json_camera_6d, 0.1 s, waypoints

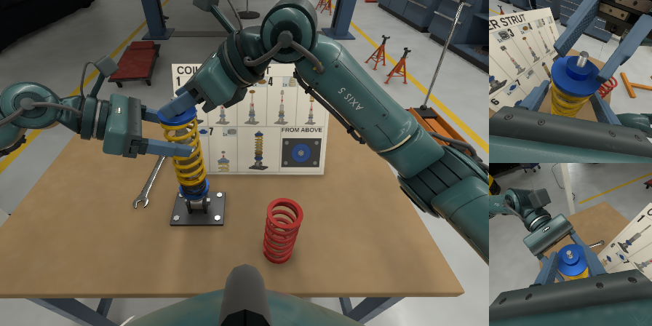R -112 -102 397, -80 27 54, 23 -69 69, 47. L -119 -51 445, 84 13 52, 31 68 -67, 78. Base. Head 0 45. Camera 521, 0 -71 -71
{"right": {"position": [-0.112, -0.102, 0.397], "rotation": [-0.558, -0.671, -0.488, 0.231, -0.690, 0.686], "gripper": 0.047}, "left": {"position": [-0.119, -0.051, 0.445], "rotation": [0.442, -0.725, -0.528, 0.310, 0.676, -0.669], "gripper": 0.078}, "base": [0.000, 0.000, 0.000], "head": [0.002, 0.785]}

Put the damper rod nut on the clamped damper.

{"right": {"position": [-0.112, -0.102, 0.396], "rotation": [-0.559, -0.670, -0.488, 0.222, -0.688, 0.690], "gripper": 0.048}, "left": {"position": [-0.119, -0.051, 0.445], "rotation": [0.439, -0.728, -0.526, 0.308, 0.672, -0.673], "gripper": 0.084}, "base": [-0.001, 0.000, 0.000], "head": [0.012, 0.786]}
